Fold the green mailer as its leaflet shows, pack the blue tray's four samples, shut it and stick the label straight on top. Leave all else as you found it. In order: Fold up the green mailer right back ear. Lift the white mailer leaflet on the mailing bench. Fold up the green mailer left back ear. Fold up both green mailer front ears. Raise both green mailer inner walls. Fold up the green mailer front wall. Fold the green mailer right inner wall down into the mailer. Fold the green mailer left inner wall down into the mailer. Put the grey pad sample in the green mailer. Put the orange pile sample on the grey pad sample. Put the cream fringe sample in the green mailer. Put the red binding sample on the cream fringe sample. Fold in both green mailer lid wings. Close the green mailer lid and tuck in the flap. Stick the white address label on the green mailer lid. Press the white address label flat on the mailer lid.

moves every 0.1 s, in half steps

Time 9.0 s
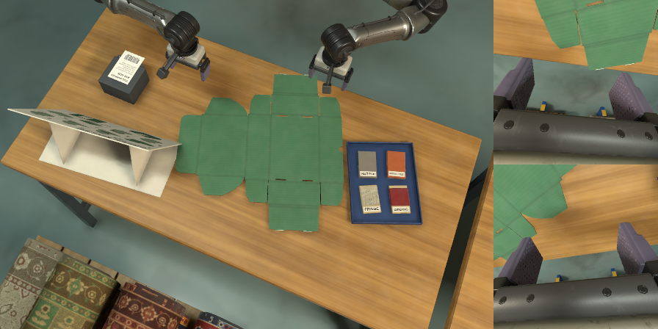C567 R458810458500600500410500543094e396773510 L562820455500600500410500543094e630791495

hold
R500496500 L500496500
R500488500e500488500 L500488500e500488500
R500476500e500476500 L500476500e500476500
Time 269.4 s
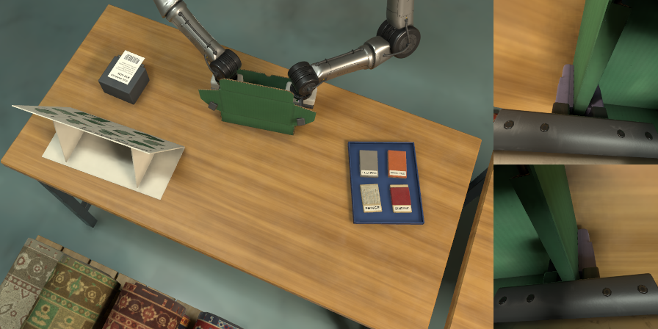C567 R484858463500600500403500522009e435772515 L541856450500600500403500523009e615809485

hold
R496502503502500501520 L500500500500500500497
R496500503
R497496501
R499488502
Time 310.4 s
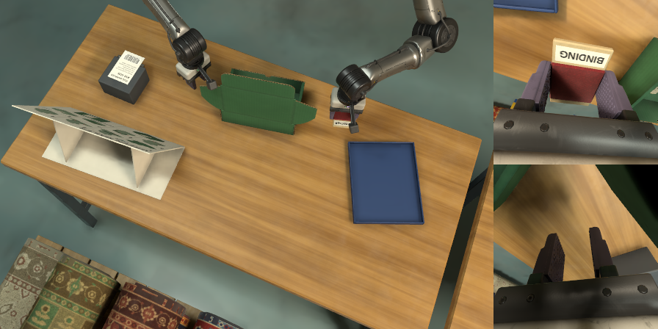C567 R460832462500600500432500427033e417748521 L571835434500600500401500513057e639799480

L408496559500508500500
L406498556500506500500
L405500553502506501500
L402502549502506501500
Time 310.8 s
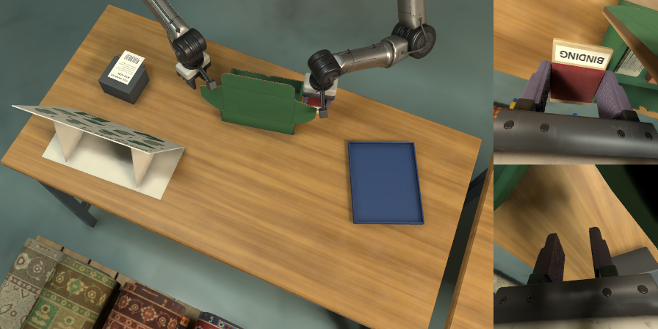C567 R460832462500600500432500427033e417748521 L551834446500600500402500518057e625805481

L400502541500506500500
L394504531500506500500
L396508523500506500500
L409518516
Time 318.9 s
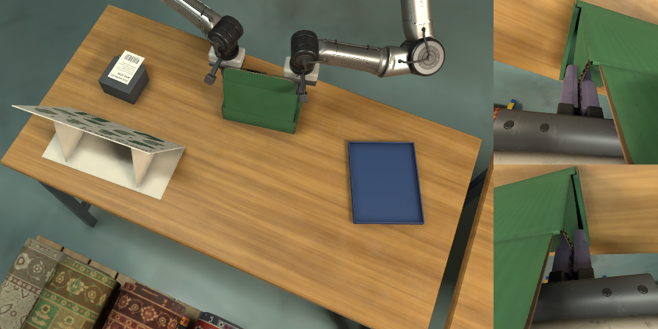C567 R486816458498600493404500529002e426747509 L538816445499600493401500516002e619783450

R515522527470516504500 L499520531472482510500
R511526529468510505500 L501524532469490510500
R510530531467506507500 L503528531467496510500
R508534532467502507500 L505530532466500509500
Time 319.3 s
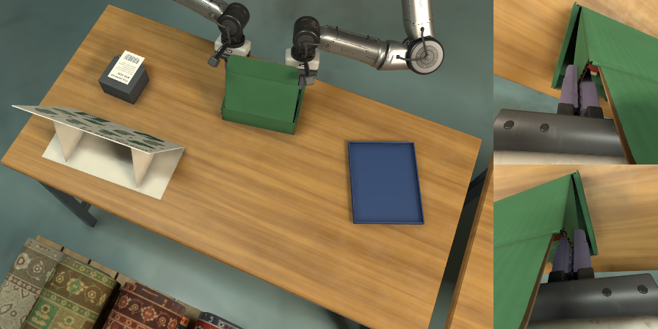C567 R489820463492594468406504535002e423752514 L538821451493595469401496509002e621788455

R508536532467500507500 L506532531464500508500
R507538529467500507500e501544528 L507534529466500509500
R506542526467500507500e503546527 L504536525466500509500
R505542523468500508500 L506538522464502508500e511528538
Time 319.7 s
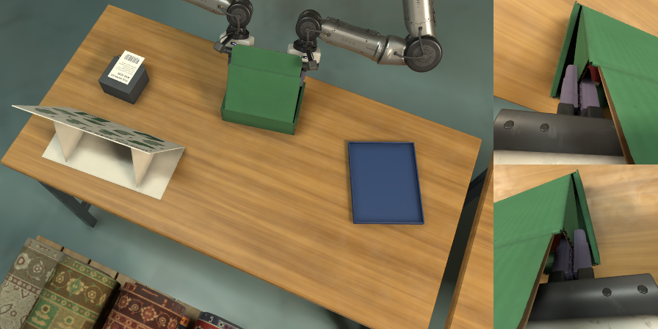C567 R490827468487581443406508533002e423762521 L539828456487582445401492511002e624793461

R506544522468500508500 L505540521464502508500e508526539
R506546519469500506500 L504540518464500508500e505522532
R505546516468500508500 L502542513466500509500
R504544514471500507500 L501540510467500507500
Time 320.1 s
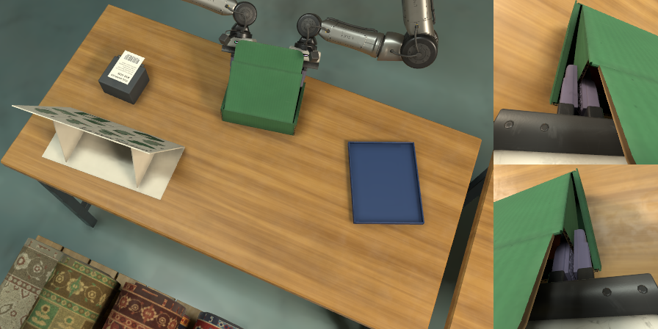C567 R490835471482563424406511531002e426773527 L540836460483564425402489514002e625798468

R503536511477500505500 L502532508474500506500
R502528508486498504500 L501522507484500505500
R503516504496498500500 L501512503495500502500
L500504500500500500500
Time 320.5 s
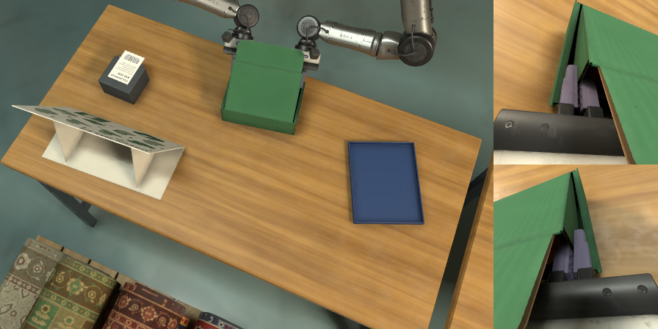C567 R491839472481553417405512530002e429779531 L540840461481554418402488515002e625800472

R502506501505500498500
hold
hold
R500500500512498500500 L501494498508500498500
R498492499519498499500 L500486496515502494500
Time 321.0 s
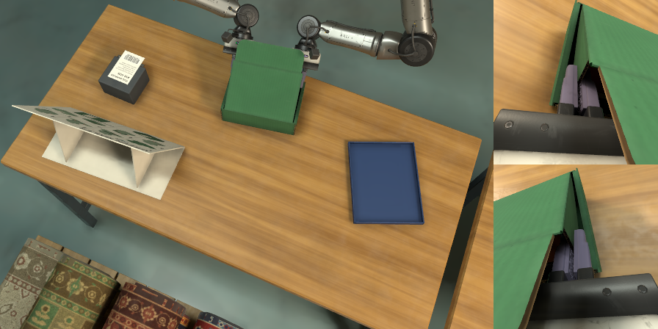C567 R491838472481555419405511530002e428779531 L540839460481556420402489515002e625800472

R497482496529496497500e483462477 L502476492525504488500
R494474494535494499520e480448471 L503468490529506484520
R491470491538490501500e478442470 L504462489532508483500
R491470491538488502500e479438468 L504462489530512482500
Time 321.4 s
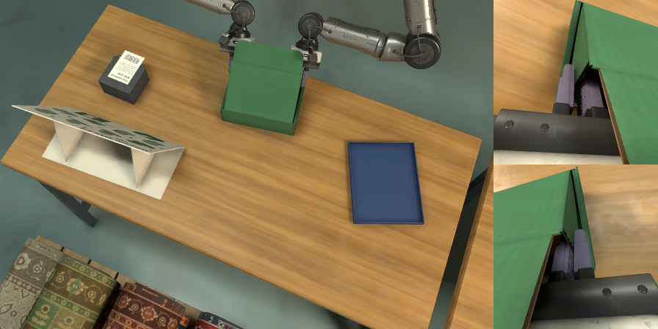C567 R489832471484573433404504527008e425769526 L541832458484574434402496519013e626796466

R490468492535486503500 L508464490527514480500
R489462496534484505500 L511460497525516479500
R489452512526482507500 L515450510519518483500e502470467
R492444527519480508540 L522444519513520484540
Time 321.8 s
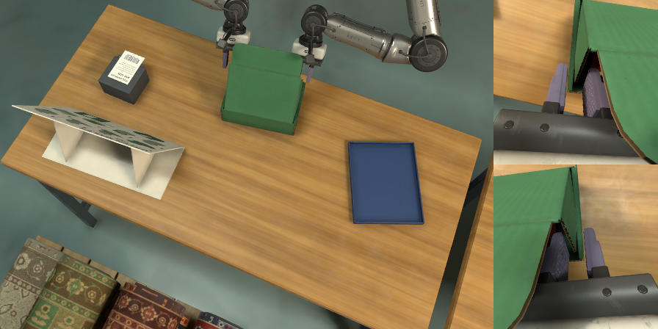C567 R487824472488584447401496515026e421757521 L544823459488585448405505531026e627790459

R488440530514476512540 L532452508510524482540
R477440522510474515540e474430502 L543466487510528482540
R466440509507472515540 L551480464510530482540
R460442503507468517540 L557490454511532481540
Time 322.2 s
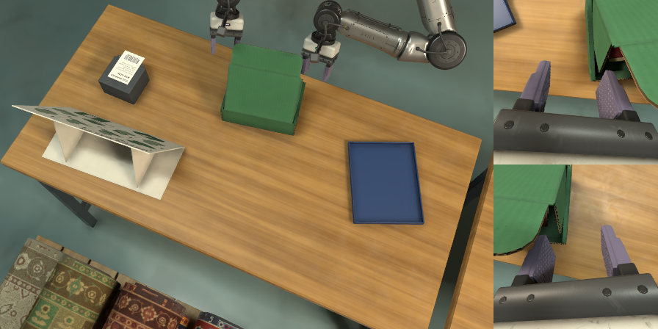C567 R482811476489587451401485495062e415743522 L553816455489590457415514550062e635781454

R456444501506468519536 L556494451511532481536
R460446499506468519500 L551494448511532483500
R471448495507468515500 L540500444509534487500
R481454494510466515500e493430505 L526508444510536490500
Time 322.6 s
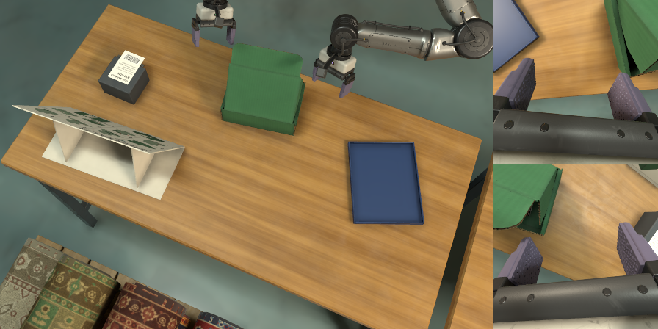C567 R475800475490588453408474471094e410729526 L562816445490594466431518571094e647767451

R493460492511468513500e501434494 L510516444510536494500
R505464487514468512500 L496522441510536499500
R518470485518468510500 L485528439511536501500
R522472485518468510500 L479532438511536501500e485486482
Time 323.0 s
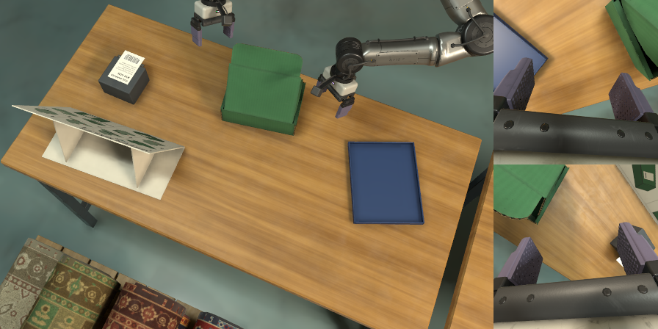C567 R476793473493591460420471448094e412716523 L561821432484596477452512587094e649762449

R524474486518468510500 L476532439511538504500
R525474484518468510500 L478530440511538504500
R526474482519468508500 L480532441511536501500
R527474483519468508500 L478532440511536501500
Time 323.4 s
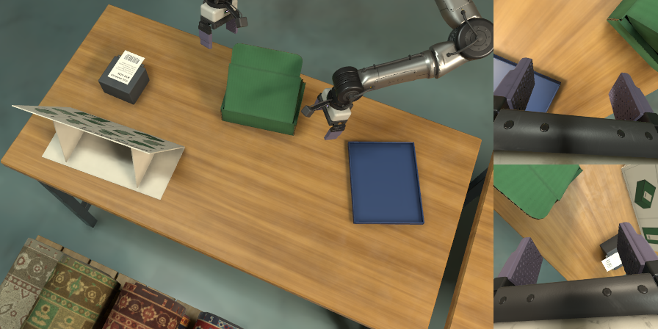C567 R481788470495596471436475427094e418707516 L557828420478597491477504597094e644761445

R536480481517468507500 L475532441510538503500
R549488477517468507500e551472448 L474530443510538503500
R567498473516468504500e561484438 L466532454507534504500
R580504471516466504500e566496434 L449534468506528506500
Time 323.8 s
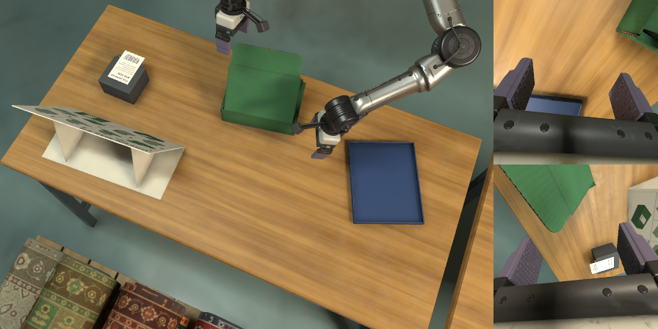C567 R493786465497598481456482412094e428701506 L550834409474597503502497600094e634763441

R585510469517466502500e574508431 L428540490502522505500
R583512470515468501500 L411544508500516504500
R566508475511476501500 L401546519497514505500
R544506486506484501500 L397546521496512507500
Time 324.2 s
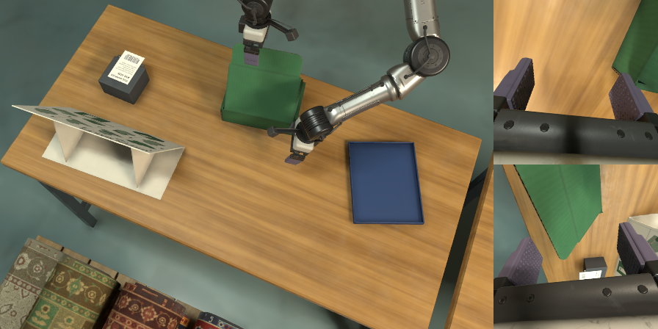C567 R508788459498600491475490404094e442703493 L532843410471595507515497599094e617770439

R522504494503492499500 L397544521496512507500
R506502497501496498500 L400544520498512508500
L422542521499508506500
R500500500500500500500 L449540522498504504500
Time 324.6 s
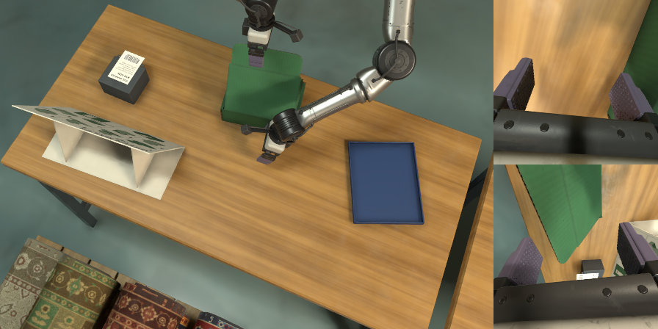C567 R510788458498600492478491403094e444704492 L513852415467594508522499598094e598777442

R502500501 L481534517497502501500e477512508
L498524512
L502510505
L501502503
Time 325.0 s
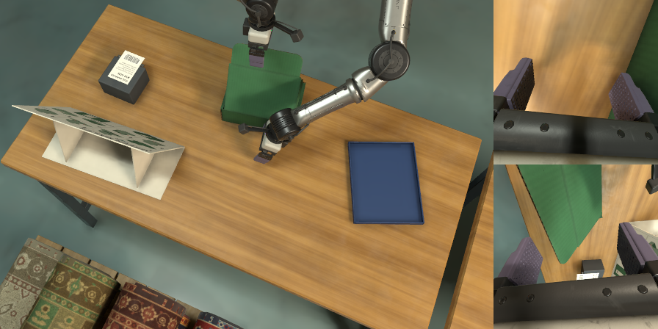C567 R510788458498600492478491403094e444704492 L512857417467594507522500597094e595779443

hold
hold
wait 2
R499514502 L501500503
R501530503 L502500505
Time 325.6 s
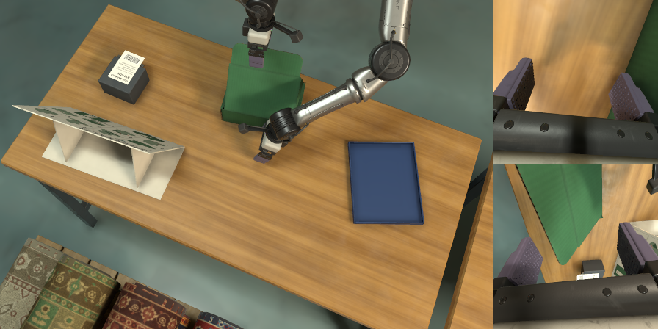C567 R510790459498600492478491403094e444705492 L512856417467594507522500597094e596779443

R502554505497500501500 L502500508
R503570506e516538484 L503500511
R502578505495500502500 L503500511502502501500
R502574501 L502500508
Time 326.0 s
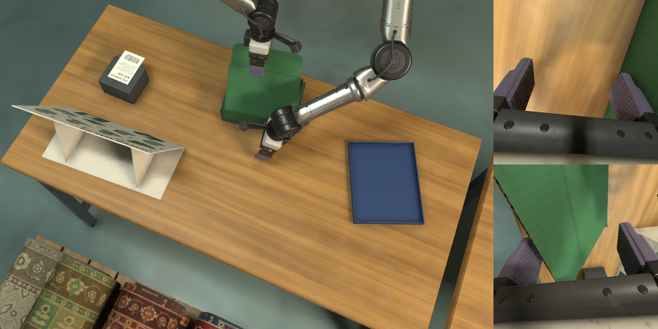C567 R510804460497599489478489403094e447712489 L512856419467594508523500597094e597779444

R499560490 L501500503500500500500
R494540481497502501500
R496528486495500502500
R501526503493500501500
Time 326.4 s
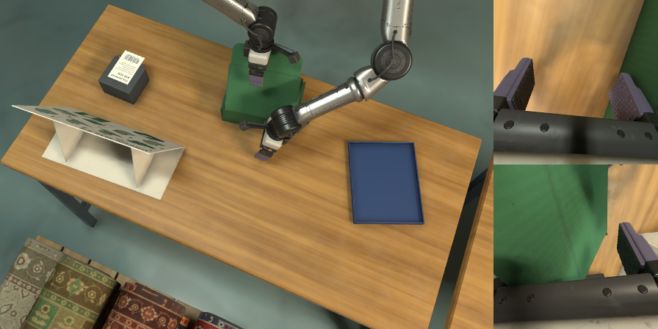C567 R510812457497599487478486403094e448720488 L512856419467594508523500597093e597779444

R503528511492500502500
R504530514489500503500
R504532514487500502500
R503532511486502504500
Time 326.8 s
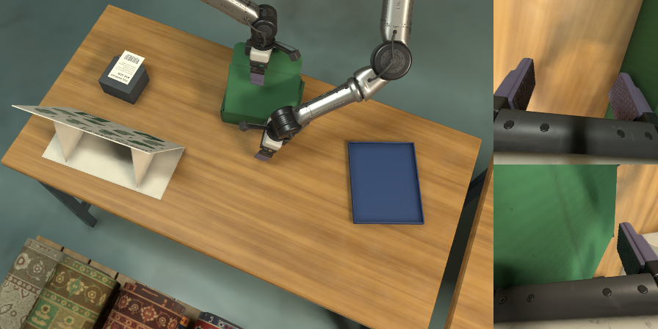C567 R511817461496598480478480405094e448723487 L512856419467594508523500597092e597779444

R499538502478502506500
R497542489468500508500
R491540475463502509500e506554501
R489532462460502510500e500568509
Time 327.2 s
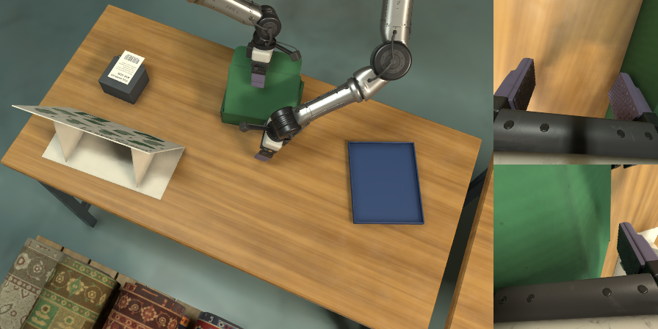C567 R510824459491592461480460411094e449731487 L512856419467594508522500597092e597779444

R488520459458502509500e496562511
R491506466461502508500e495554513
R495492477474502506500e492532511
R498482492492502502500e485510510
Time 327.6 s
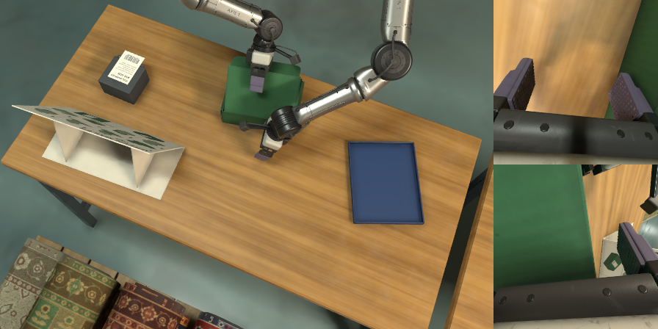C567 R509824454487581443482441421094e448741489 L513856419467594508523500597093e597779444

R501470507513502498500e485486506 L500502504
R503462520529502493500e483462502
R505458528535502490500e484450500
R506458531537500491500
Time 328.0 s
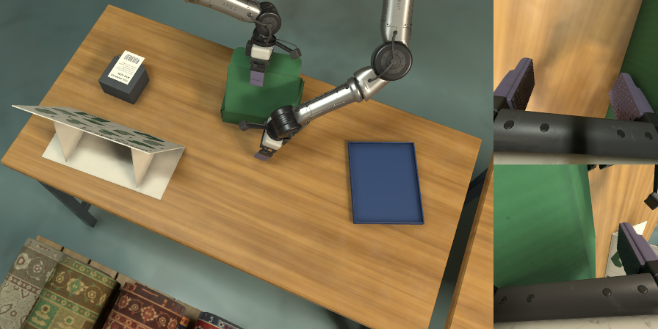C567 R510817458491591460479459411094e445735490 L512856419467594508523500597094e597780444

R508458532537500491500
R506456531539500492472
R505456528539500492500
R505456523537500491464
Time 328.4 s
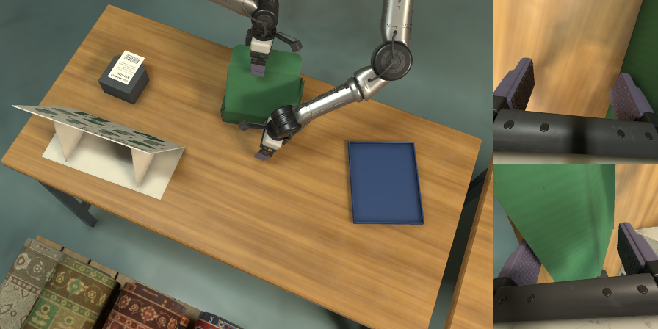C567 R511808464497599486478485404094e443726491 L512856420467594508523500597094e597780444

R504462509532500492500
R502468496523500495500
R499480486514500496500
R494492481
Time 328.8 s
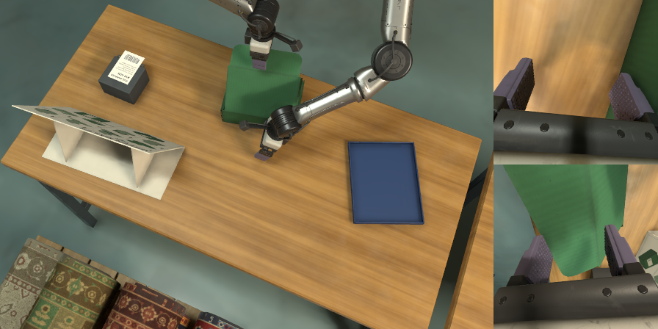C567 R511802463500600500477500403061e442723491 L513856420467594508523500597094e597780444

hold
R498500495
hold
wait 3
R501506503
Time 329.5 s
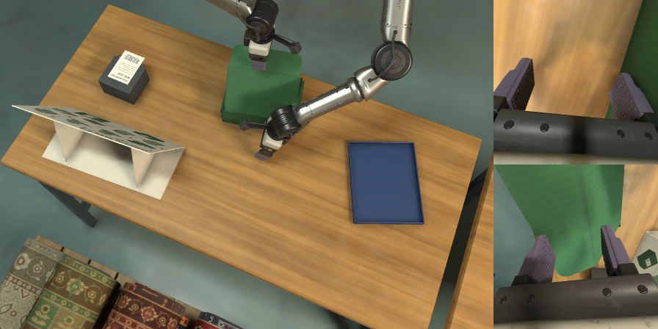C567 R511802462500600500477500403058e442723491 L512856420467594508523500597094e597780444

R502514505
R501526510500498500500e506512497
R500536512500498500503e506516497
R500540509500498500500
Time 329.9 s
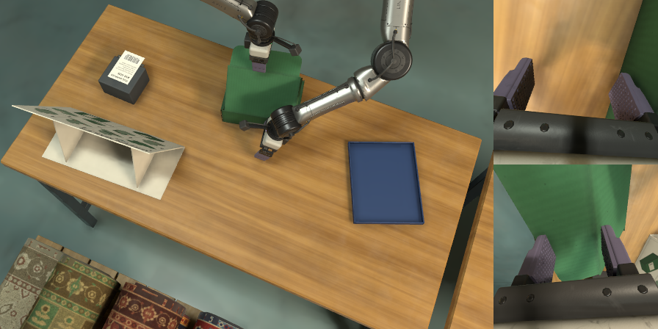C567 R511808464500600500478500402058e442725491 L513856419467594508523500597094e597779444

R501542507500498500506
R499544502
R497546496
R498546492
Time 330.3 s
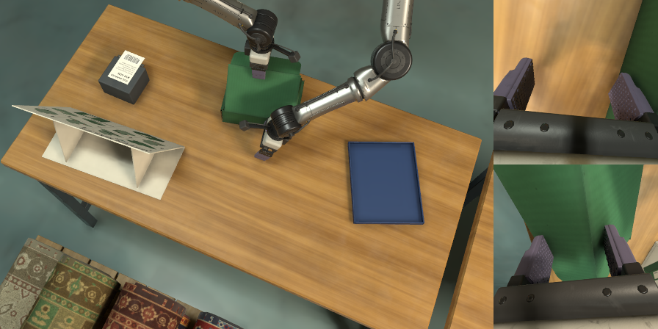C567 R511817464501600500479500402065e444731491 L512856420467594508523500597093e597779444

R497548489499500502500
R498548492496500503500
R498548495492500502500
R498544499482500504497
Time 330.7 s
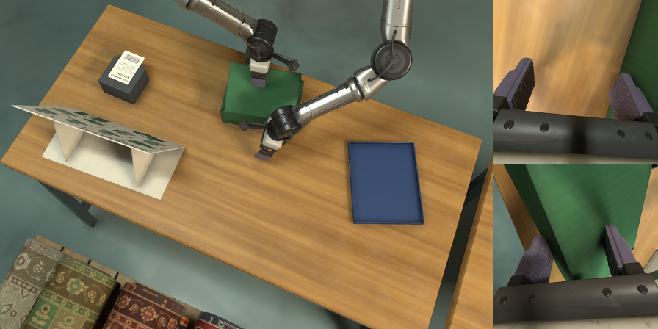C567 R511827463499600497479497402065e446738490 L512856419467594508523500597093e597779444

R499540502471500507500e507520499
R501536507466500509500e506524501
R501536510461500508505e507532504
R501536510461502508500
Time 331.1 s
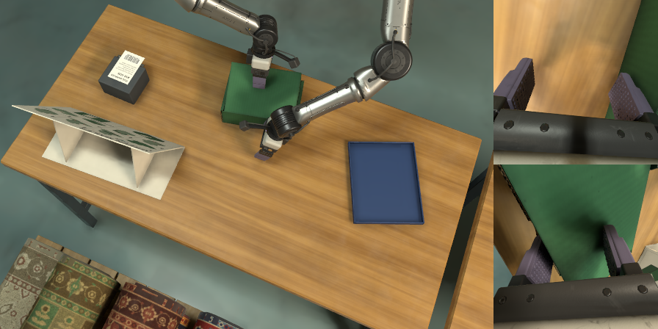C567 R511834465494596473481472406063e447743491 L512856419467594508523500597093e597780444

R502536508464502508512
R502530505
R502520505498500499509
R501512503518500496500
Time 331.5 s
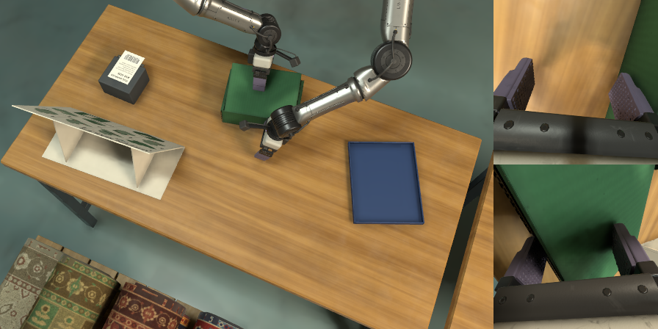C567 R511839466492593464481463409083e448750492 L512856420467594508523500597094e597779444

R500508504532500492504
R500508504539500492500
R500508504539500492500
R502512505534500491500
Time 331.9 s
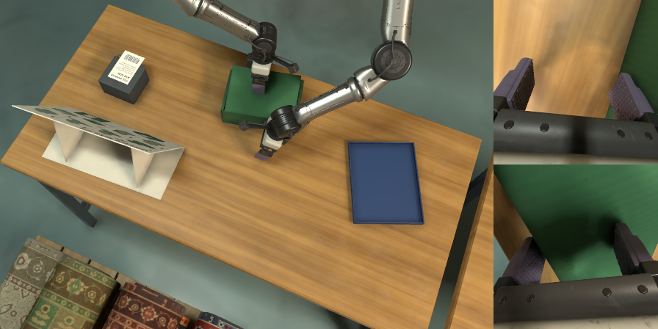C567 R511840467497599488480488403086e448747491 L512857420467594508523500597094e597780444

R503516506529500493500e510500494
R502518505519500494500e509504496
R503514504511500497500
R501510503
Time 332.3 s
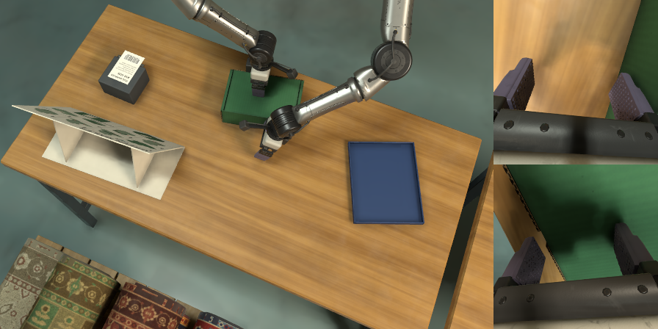C567 R512843467500600499479499402086e450748490 L512856420467594508523500597094e597780444

hold
hold
hold
R501488503 L499486497
R499474502 L499470493
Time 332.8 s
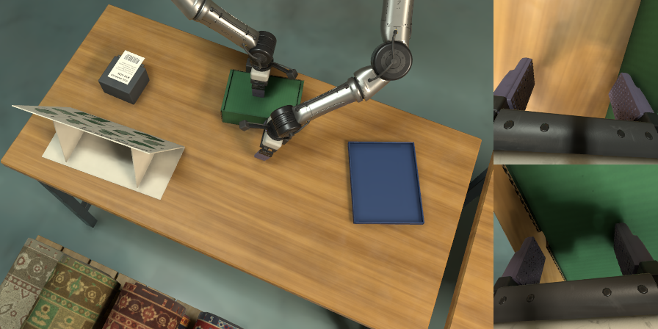C567 R512843468500600499479499402086e450748490 L512856420467594508523500597094e597779443

R489460503499500502500 L497444485
R476456507494502503460 L498428483
R446466520485504506460 L498422495500500496500
R416484532477504508460e417496555 L506428510499500490460
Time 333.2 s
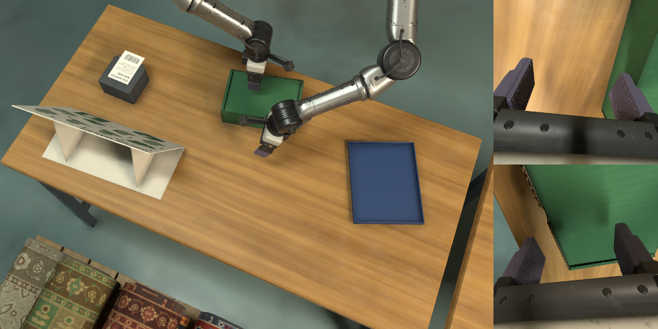C567 R506835469498600494478494403086e443741492 L513842417468594507523500597094e601773439

R399494538473506508500e407510574 L513442543497498480460
R399496538472506510460e405522590 L523454570494496469460
R400496537472506510460e412522598 L529460584493496467500
R397498537472506510461e416528611 L528464582493496467460
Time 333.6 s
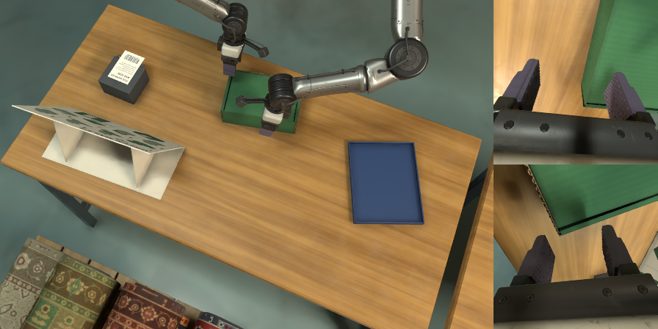C567 R486833477491596475475474407055e424745510 L516831429485599503520500598076e603768436

R397496539471506511500e420522621 L524472565495496472460
R397496539471506511500e434518621 L514482544497498480460
R400494537470506509500e442514630 L508492523500500488460
R398494536470506509500e450508632 L502498508500500496460
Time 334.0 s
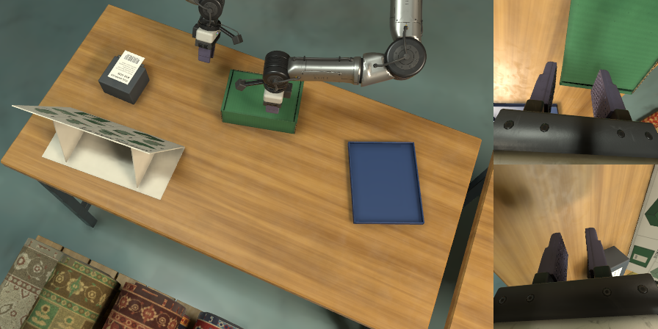C567 R464832485483588456474453416025e410748535 L520827439499600500519500598040e601766435

R397494537471506511500e461496622
R397494537471506511500e470488613 L500500500
R399494538472506510500e478484611
R399494538472506510500e484484608
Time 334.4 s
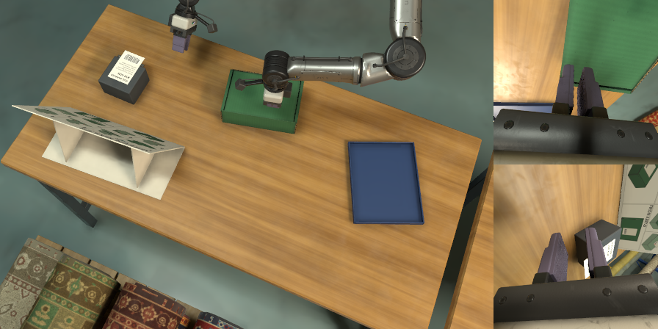C567 R443831492475576440475435428025e403747560 L520827439500600500519500598009e601766435

R399492538472506510500e492482598
R399492538472506510500
R401490539472506510500
R404492539472504510500
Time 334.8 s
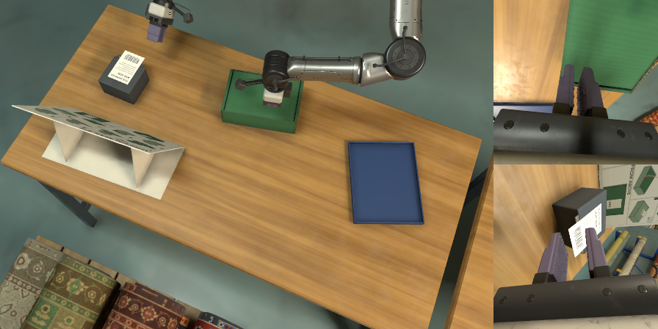C567 R422829500467561428477421444025e402743579 L520827439500600500519500598009e601766435

R425494529477504508500
R451496519485502506500
R478496506492502502500
R492498502
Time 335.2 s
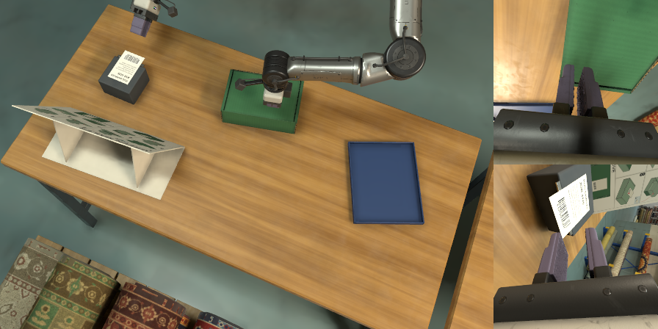C567 R411828505464551422479414454025e403742587 L520827439500600500519500598009e601766435

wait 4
R501500498
hold
hold
hold
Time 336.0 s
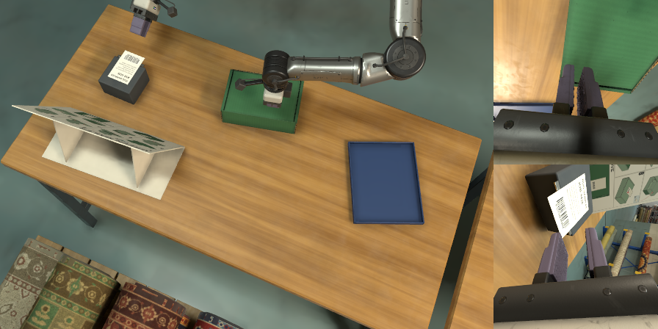C567 R411828505464550422479414454025e403742587 L520827439500600500519500598009e601766435

R497506496494500503500
R497514494487500507500
R494526490478500511500
R493532487472500514500e507548458
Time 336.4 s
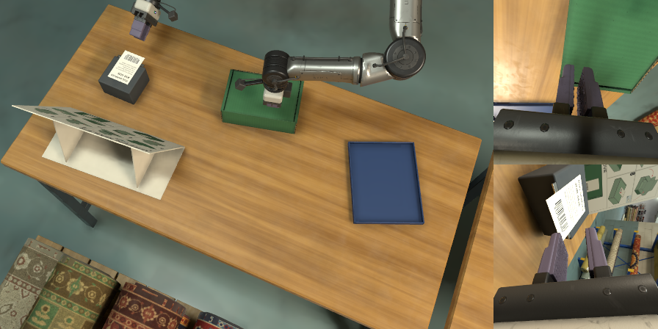C567 R410832503461539417484408464025e403746584 L520827439500600500519500598009e601766435

R494538485466500516500e511558451
R494538485465500515500e517564452
R495538488465500515500e523570453
R493536487466500516491
